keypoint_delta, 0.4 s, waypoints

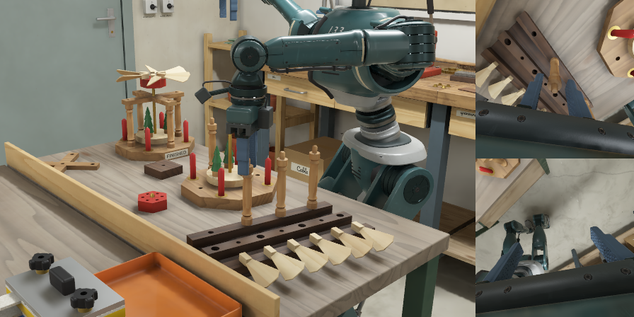R -30 141 1818, 0 100 0, -28 0 96, 110. L 20 354 1021, 0 100 0, 32 0 95, 37. Base. Camera 500, 0 32 95, 100 -1 0

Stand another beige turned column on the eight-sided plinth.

R500500500 L501516500488500464511500534
